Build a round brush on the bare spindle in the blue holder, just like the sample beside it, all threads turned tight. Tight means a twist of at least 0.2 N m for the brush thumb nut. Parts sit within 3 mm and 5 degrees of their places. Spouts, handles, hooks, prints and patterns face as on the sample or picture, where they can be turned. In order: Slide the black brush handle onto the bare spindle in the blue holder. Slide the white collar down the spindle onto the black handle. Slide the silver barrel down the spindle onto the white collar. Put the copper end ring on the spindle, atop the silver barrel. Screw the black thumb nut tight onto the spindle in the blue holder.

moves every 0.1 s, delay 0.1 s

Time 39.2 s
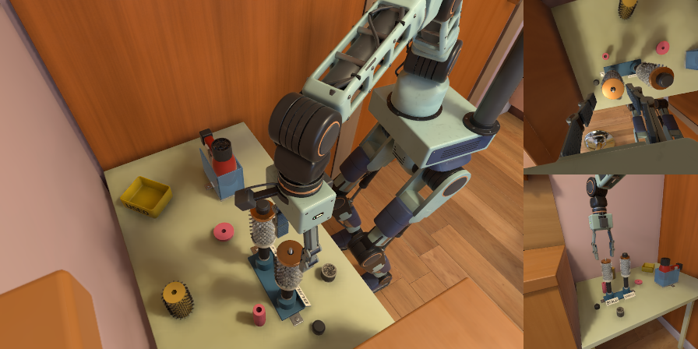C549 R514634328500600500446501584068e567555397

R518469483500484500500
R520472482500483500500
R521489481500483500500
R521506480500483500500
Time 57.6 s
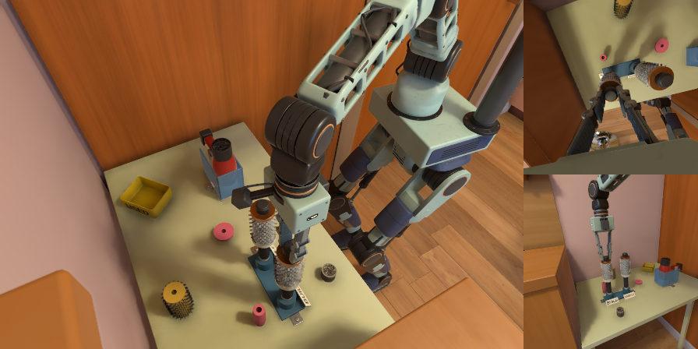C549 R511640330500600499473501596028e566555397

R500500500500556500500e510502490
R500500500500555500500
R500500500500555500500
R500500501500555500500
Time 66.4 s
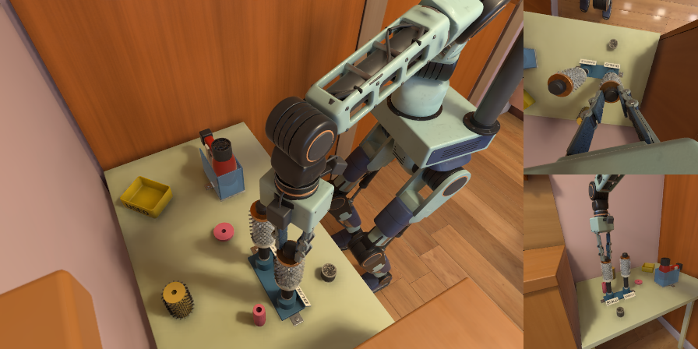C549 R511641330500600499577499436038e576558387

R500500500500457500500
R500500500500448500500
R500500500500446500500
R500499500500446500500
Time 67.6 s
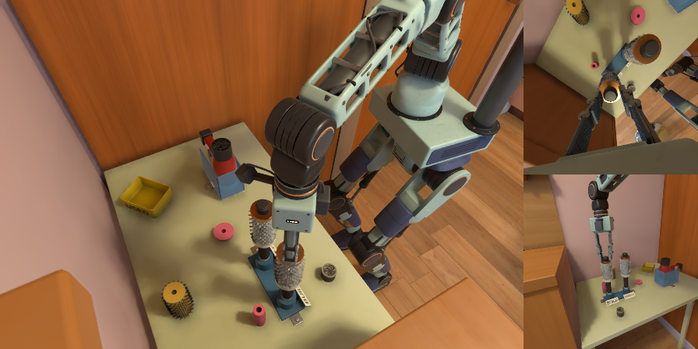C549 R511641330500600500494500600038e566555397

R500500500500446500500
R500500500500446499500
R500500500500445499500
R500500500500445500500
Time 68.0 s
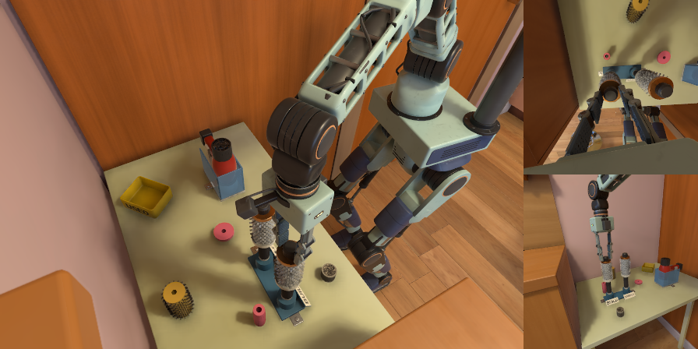C549 R511641330500600500422500563038e562555400

R500500500500445500500
R500500500500446500500
R499501500500446500500e494501504
R500500500500445500500
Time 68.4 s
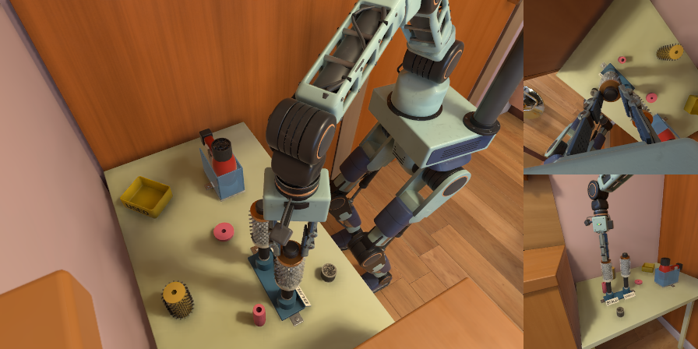C549 R511641330500600500401500485038e559556402

R501500499500444500500
R500500500500446500500
R500500500500446499500
R500500500500445500500
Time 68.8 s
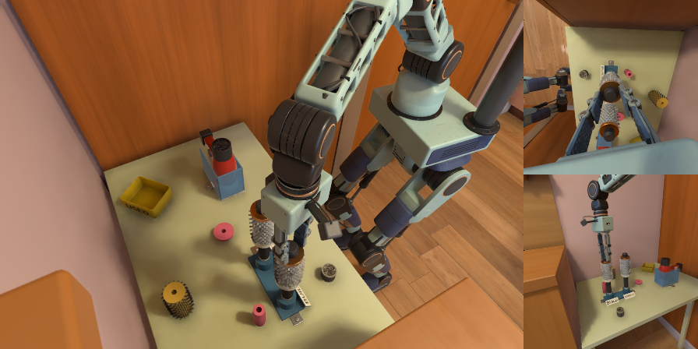C549 R511641330500600500437500423038e556556404

R500500500500445500500
R500500500500444500500
R499500500500445500500
R500500500500445500500
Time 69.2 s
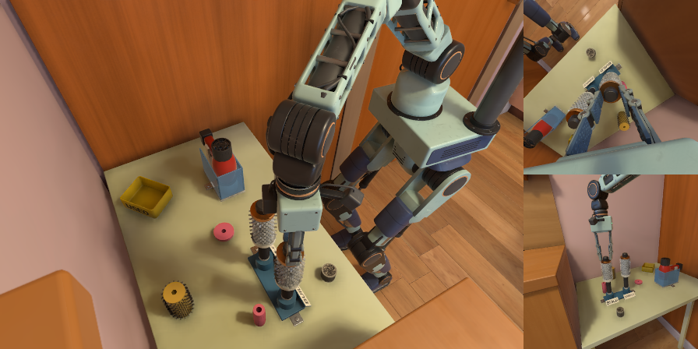C549 R511641330500600500515500401038e552558407

R500500500500450500462
R500500500500470499500
R500500500500495499500
R500500500500523500500
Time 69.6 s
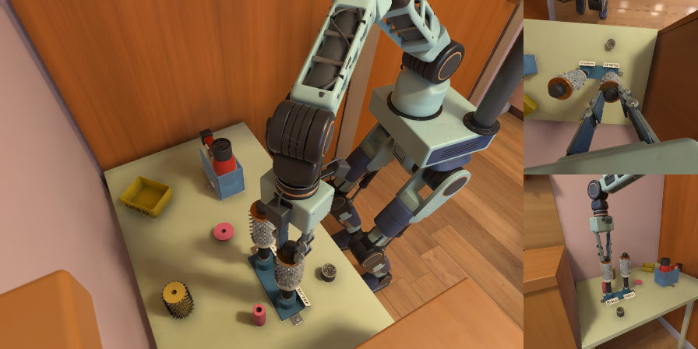C549 R511641330500600500574500433029e548560408

R501500500500545500500
R500500500500554500500
R500500500500554500500
R500500500500555500500
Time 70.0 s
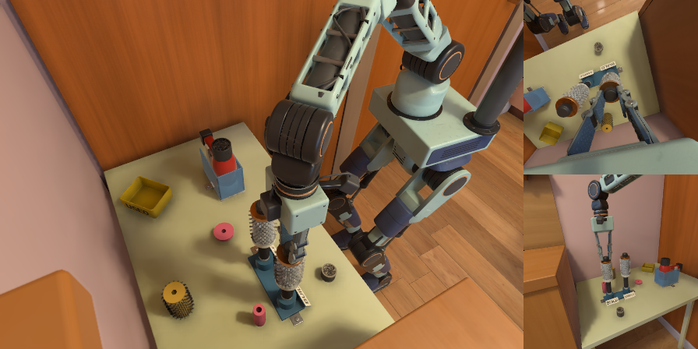C549 R511641330501600500518500402028e552558407

R500500500500555500500
R500500500500554500500
R500500500501555500500
R500500500501556500500
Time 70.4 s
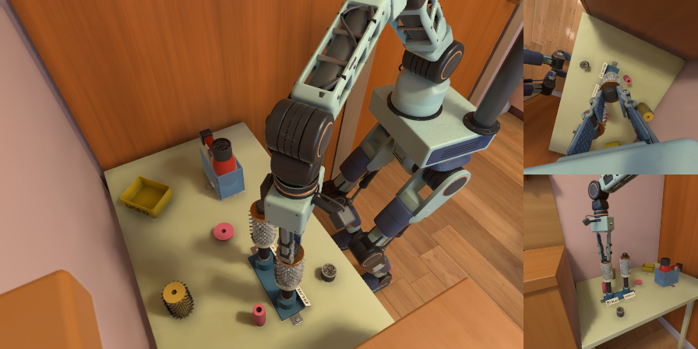C549 R511641330501600499439500420028e556556404

R500500500501556500500
R501500501501555500500
R501500500501554500500
R500500500501554500500
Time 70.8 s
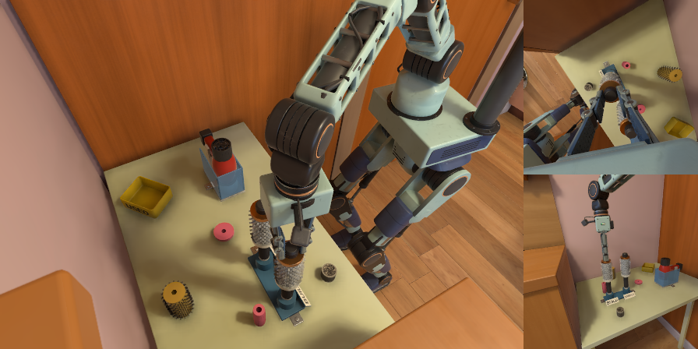C549 R511641330500600499400500492028e560555401

R500500500500555500500
R500500501500555500500
R500500500500556500500
R500500500501555500500
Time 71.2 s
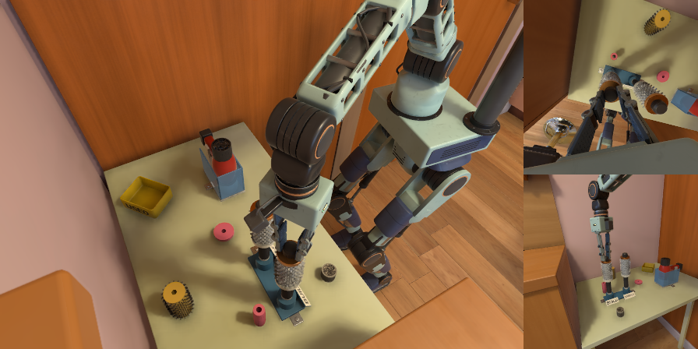C549 R511641330500600499427501568028e564555399

R500500500500555500500
R500500501500555500500
R500500500500555500500
R500500500501555500500
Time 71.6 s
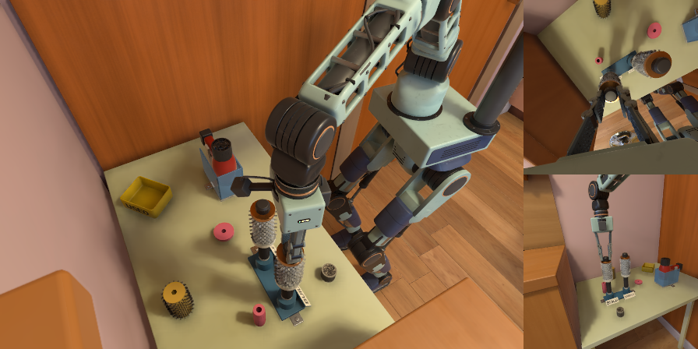C549 R511641330500600499491501600028e566555397

R501500500500555500500
R501500501500554500500
R500500500500555500500
R500500500501556500500
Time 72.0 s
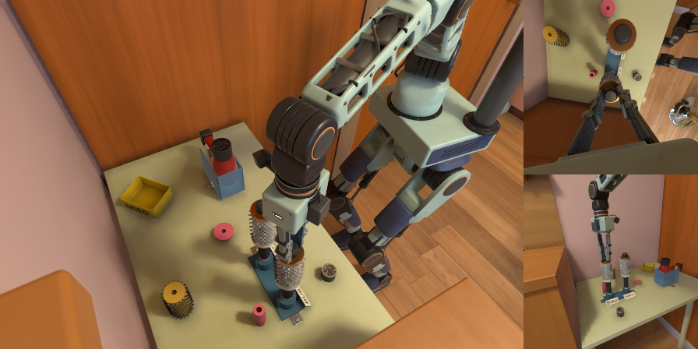C549 R511641330500600499575501566028e571556393

R500500500501555500500
R500500501500555500500
R500500501500555500500
R500500500500555500500e510506489
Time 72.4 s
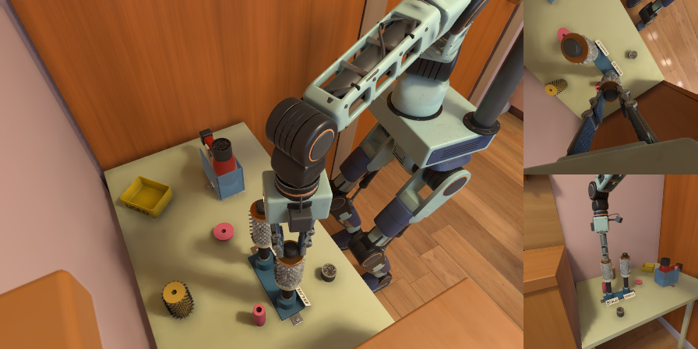C549 R511641330500600499599500488028e574557390

R500500500501551500500
R501500500501531500500
R500500500500511500500
hold
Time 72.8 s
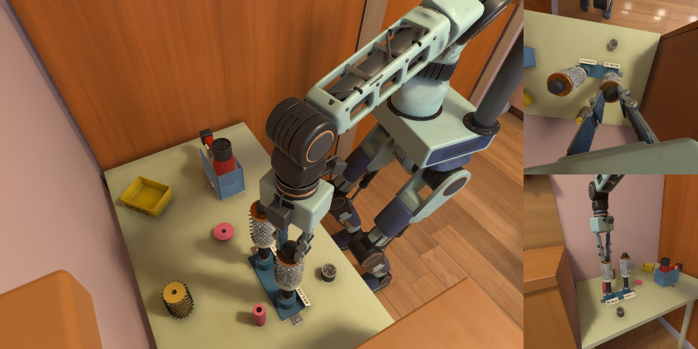C549 R511641330500600500576500435028e577559387

hold
R500500501500501500510
R500500501500498500509
R500500500500478500500
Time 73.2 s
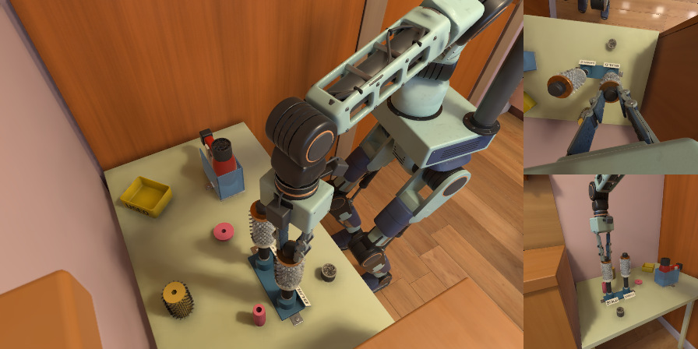C549 R511641330500600500575500434032e577559387

R500500499500457500500
R500500500500447500500
R500500500500446500500
R500500500500445500500
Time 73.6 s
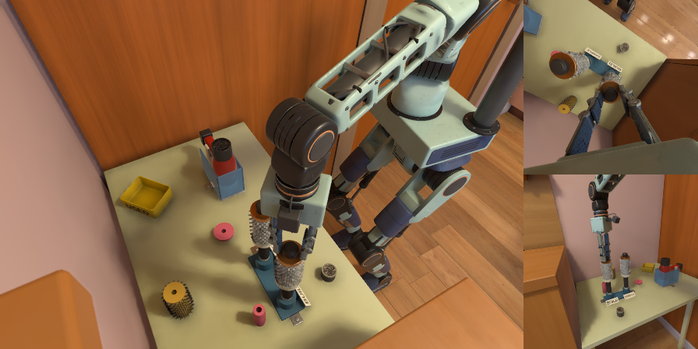C549 R511641330500600500600500492037e574557390

R500500500500446499500
R500500500500445499500
R500499500500445500500
R501499500499445500500
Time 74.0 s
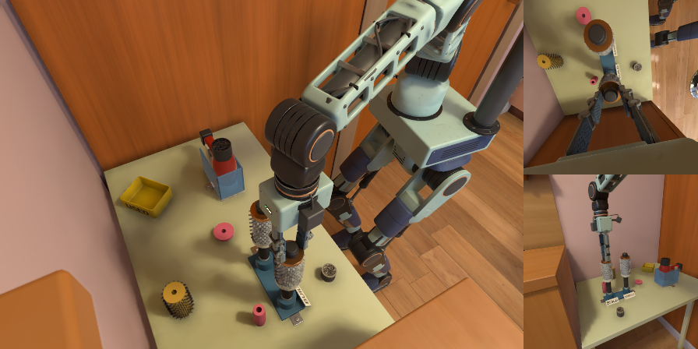C549 R511641330500600500573500568037e570556393

R500500500499444500500
R499501500500445500500
R500501500501446500500
R500500500500446500500
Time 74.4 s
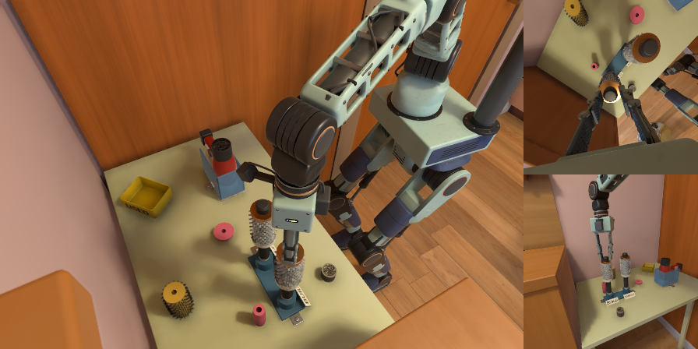C549 R511641330500600500497500600037e566555396

R500499500500446499500
R500500500500446500500
R500501500500444500500
R501500500500444500500
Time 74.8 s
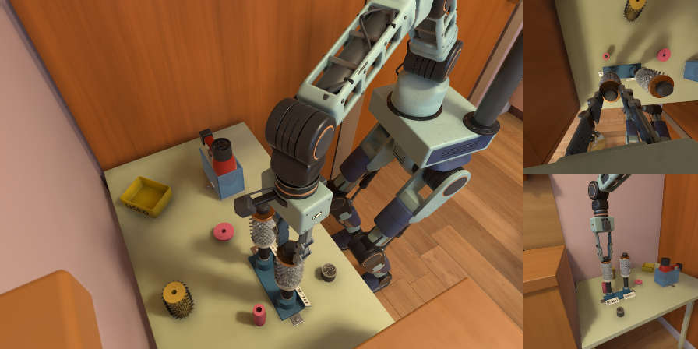C549 R511641330500600500425500566037e562555400

R500500500500445500500
R500500500500445500500
R500500500500445500500
R500500500500445500500
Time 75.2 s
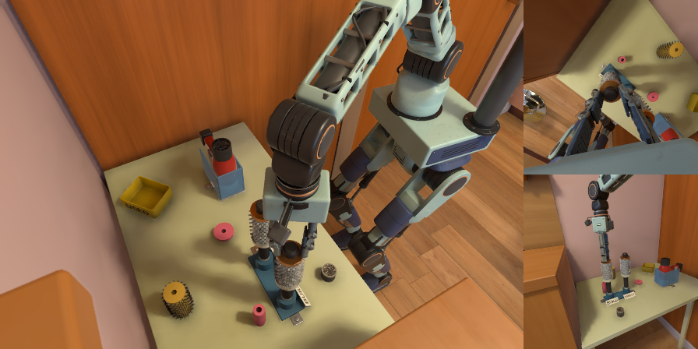C549 R511641330500600500401500488037e558556403

R500500500500445500500
R500500500500445500500
R500500500500445500500
R500500499500446500500
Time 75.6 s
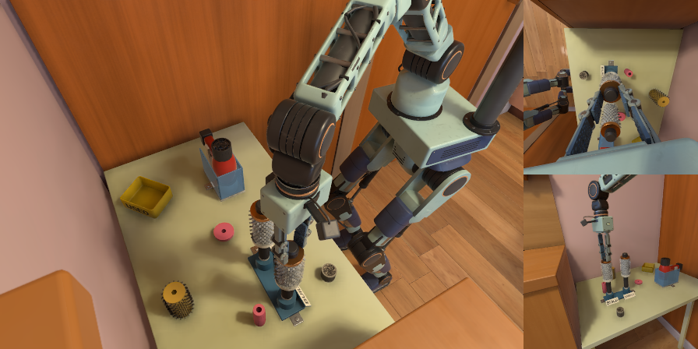C549 R511641330500600500443500418037e554557405

R500500500500445500500
R500500500500445500500
R500500500500446500500
R500500500500446500500
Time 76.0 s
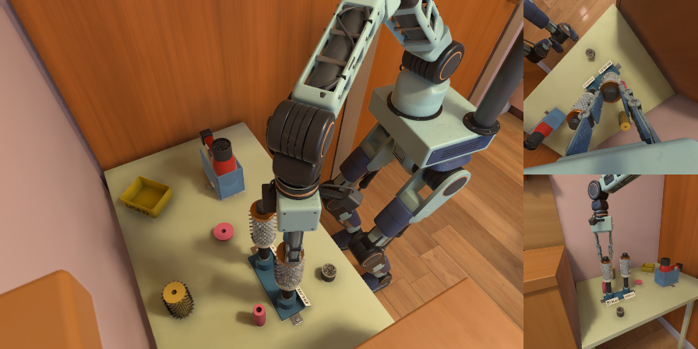C549 R511641330500600500523500403037e550558408

R500500500500450500463
R500500500500469500500
R500500500500495500500
R500500500500523500500
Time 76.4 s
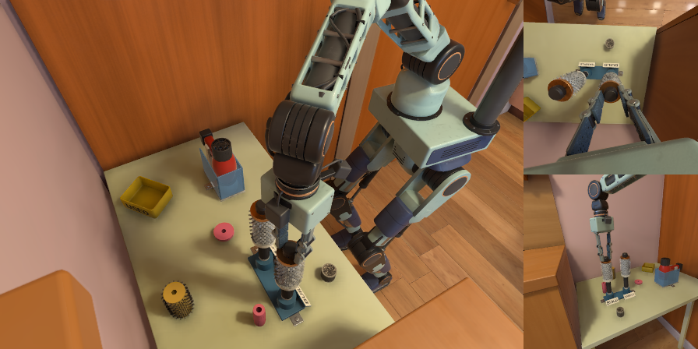C549 R511641330500600500572500431029e548560409

R500500500500544500500
R500500500500554500500
R500500500500555500500
R500500500500556500500
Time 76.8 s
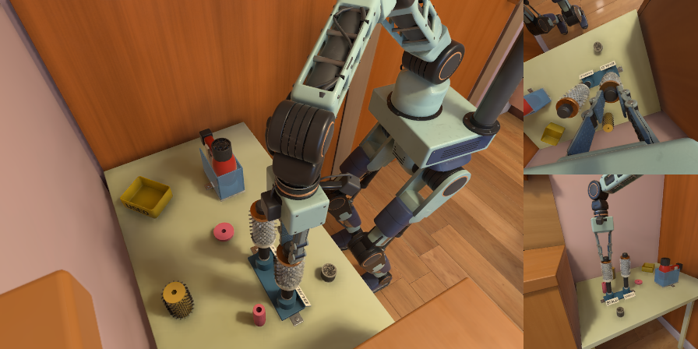C549 R511641330500600500515500401028e552558407

R500500500500556500500
R500500500500555500500
R500500500500554500500
R500500500500555500500
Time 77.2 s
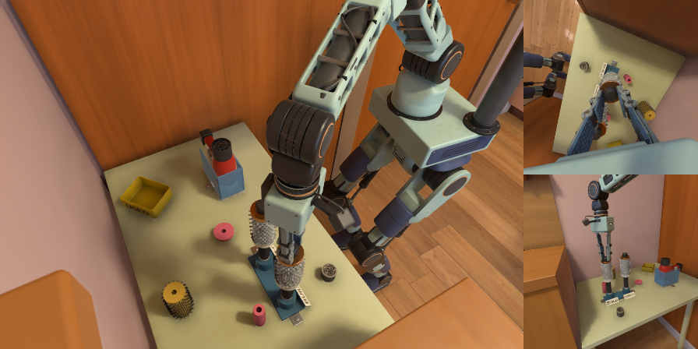C549 R511641330500600500437500422028e556557404

R500500500500555500500
R500500500500554500500
R500500500500554500500
R500500500500554500500
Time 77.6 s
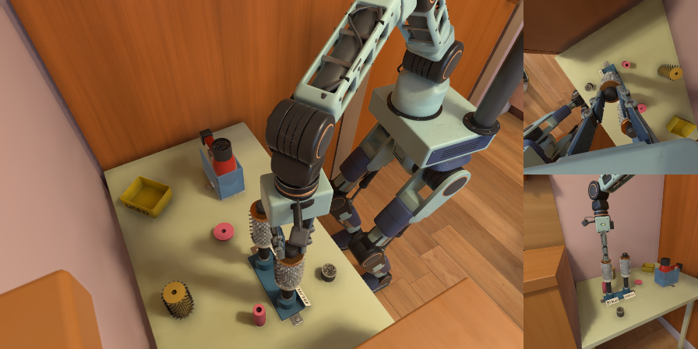C549 R511641330500600500401500485028e559556402

R500500500500554500500
R500500500501554500500
R500500500501554500500e511500490
R500500501500555500500
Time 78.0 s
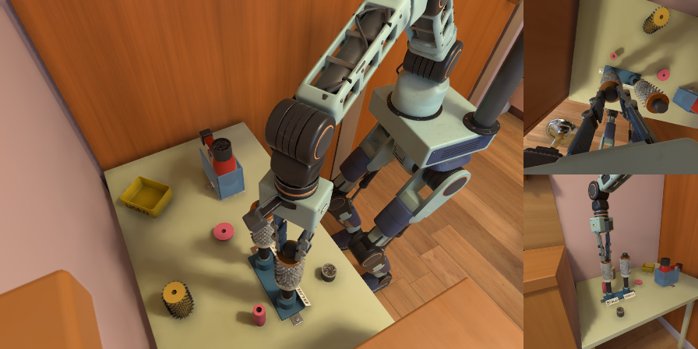C549 R511641330500600500429501571028e564555398

R501500501500554500500
R500500500501555500500
R500500500501555500500
R500500500500555500500
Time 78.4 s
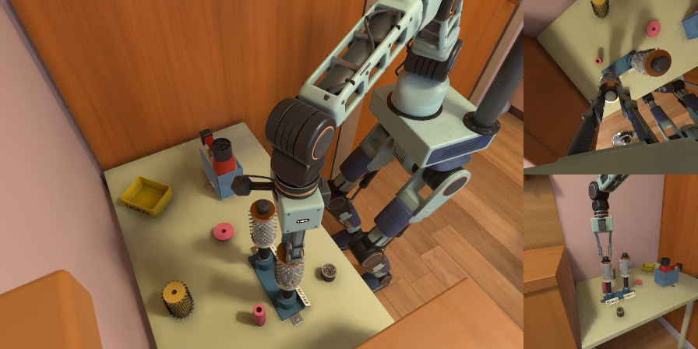C549 R511641330500600499494501600028e567555396

R501500501500554500500
R500500500501555500500
R500500500501556500500
R500500501501556500500
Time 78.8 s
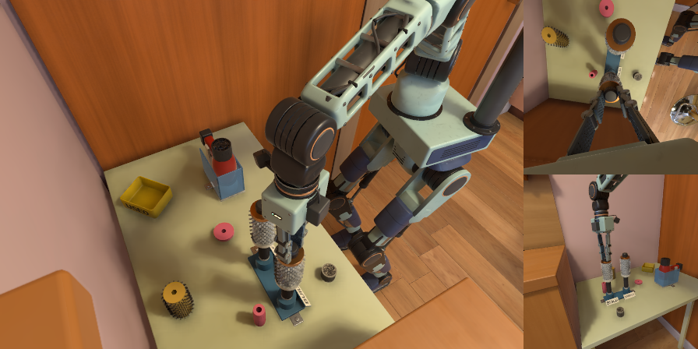C549 R511641330500600499569500572028e570556393

R500500500500491500500
hold
hold
hold
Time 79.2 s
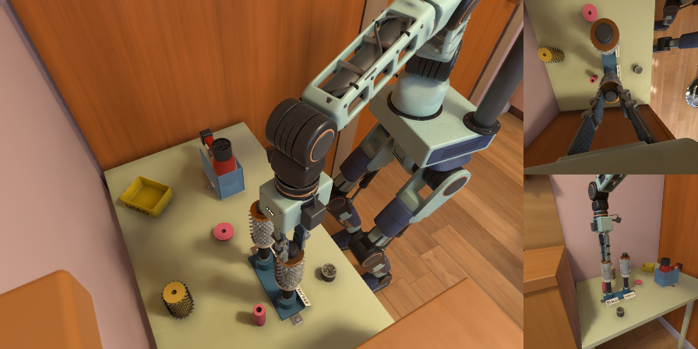C549 R511641330500600500579500562029e570556393

hold
R500500500500498500525
hold
R500500500
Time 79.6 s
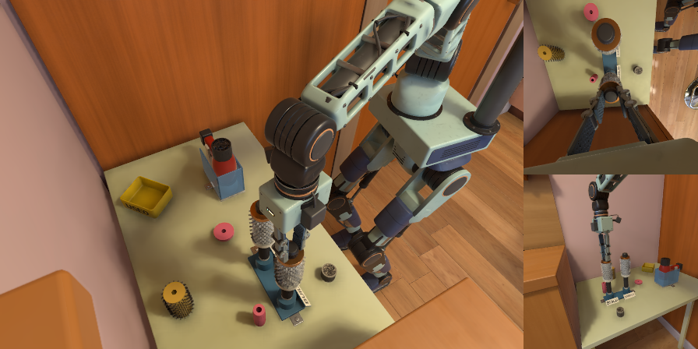C549 R511641330500600500578500563034e570556393

hold
hold
hold
R500498500
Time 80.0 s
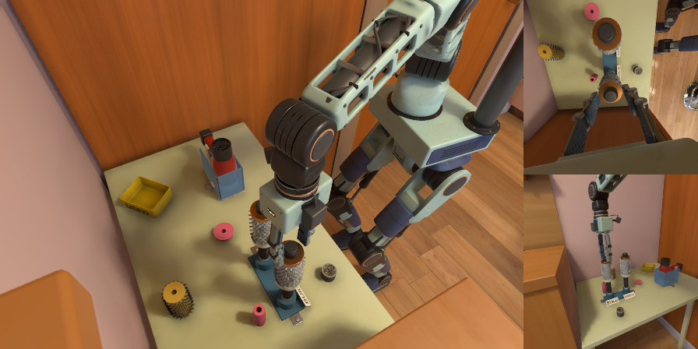C549 R511641330500600500577500563054e570556393

R500489500
R500477500
R500467500
R500463500
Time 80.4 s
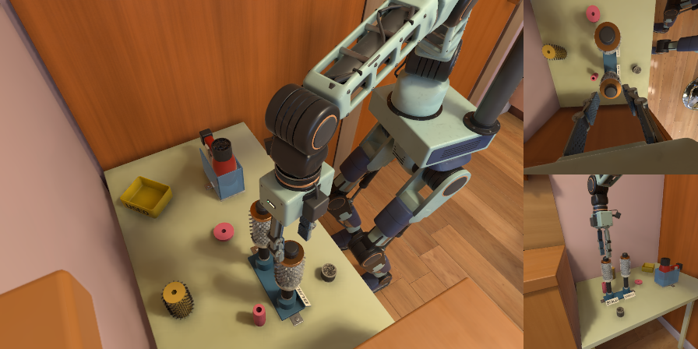C549 R511634330500600499577500563054e571555393

R500468500
R500475500
R500487500
hold
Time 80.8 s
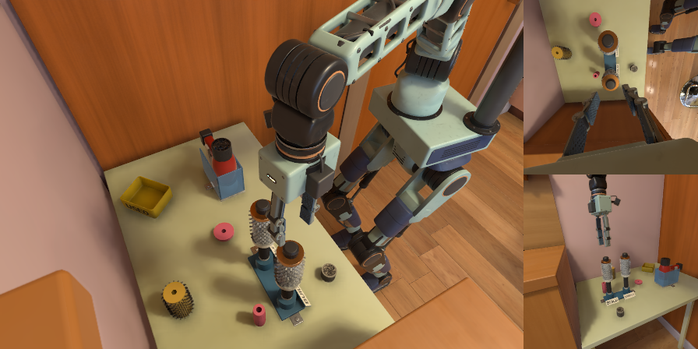C549 R511621330500600499577500563054e570554395

hold
hold
hold
hold
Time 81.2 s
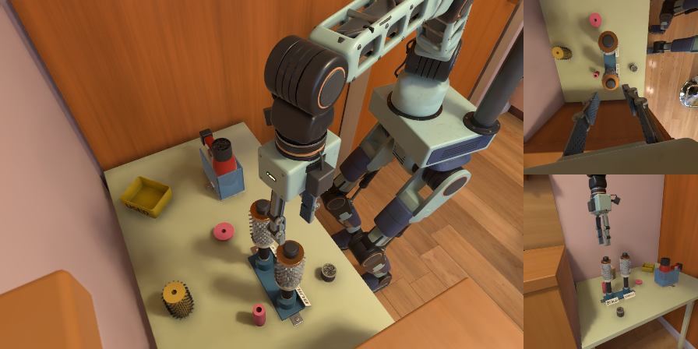C549 R511621330500600500577500563054e570554395

hold
hold
hold
hold
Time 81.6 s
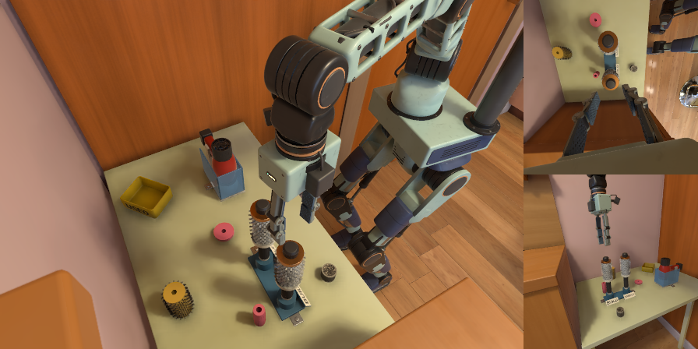C549 R511621330500600500577500563054e570554395

hold
hold
hold
hold
